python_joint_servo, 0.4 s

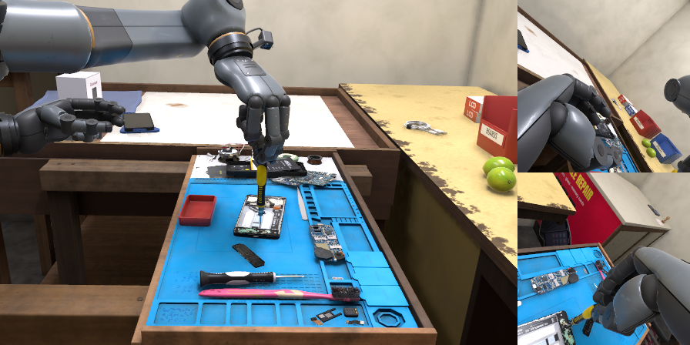R joints 83 16 -69 39 46 -107 113, 727 -155 134, -1 -8 -100, 17 -98 7, 4, tips 17 35 123, 24 55 125, 6 56 124, -14 43 56. L joints 122 13 -128 115 -143 99 60, 540 26 150, 89 -45 -6, -46 -89 -5, 42, tips 17 -17 124, 26 -76 124, 6 -75 124, -13 -41 66. Torso joints 496. Camera 451 -746 353, 39 85 -36, 91 -40 3
right.servo_j([1.453, 0.277, -1.202, 0.687, 0.802, -1.871, 1.977])
right.gripper.move(0.004)
right.move_thumb(0.017, 0.035, 0.123)
right.move_index(0.024, 0.055, 0.125)
right.move_middle(0.006, 0.056, 0.124)
right.move_ring(-0.014, 0.043, 0.056)
left.servo_j([2.131, 0.227, -2.229, 2.006, -2.496, 1.736, 1.055])
left.gripper.move(0.042)
left.move_thumb(0.017, -0.017, 0.124)
left.move_index(0.026, -0.076, 0.124)
left.move_middle(0.006, -0.075, 0.124)
left.move_ring(-0.013, -0.041, 0.066)
torso.move(0.496)

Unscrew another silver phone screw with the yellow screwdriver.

right.servo_j([1.475, 0.232, -1.210, 0.599, 0.815, -1.869, 1.978])
right.gripper.move(0.000)
right.move_thumb(0.017, 0.041, 0.121)
right.move_index(0.024, 0.051, 0.124)
right.move_middle(0.006, 0.052, 0.123)
right.move_ring(-0.013, 0.043, 0.056)
left.servo_j([2.131, 0.228, -2.230, 2.007, -2.498, 1.736, 1.057])
left.move_thumb(0.017, -0.017, 0.123)
left.move_index(0.027, -0.076, 0.124)
left.move_middle(0.006, -0.076, 0.124)
